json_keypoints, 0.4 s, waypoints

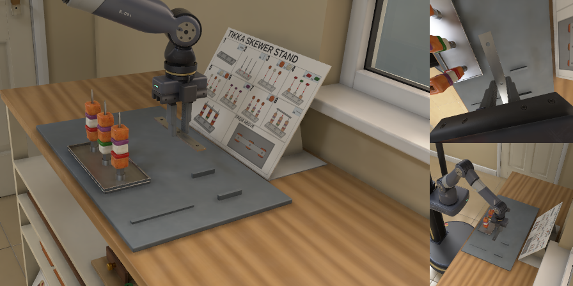R 584 -158 132, 0 0 -100, 100 0 0, 22. Base. Camera 56 -1072 585, 51 75 -42, 84 -54 6
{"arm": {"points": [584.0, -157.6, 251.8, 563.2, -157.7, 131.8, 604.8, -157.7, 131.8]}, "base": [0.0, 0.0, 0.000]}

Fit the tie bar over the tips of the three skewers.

{"arm": {"points": [495.2, -41.4, 322.0, 478.6, -41.1, 202.0, 510.6, -41.1, 201.9]}}
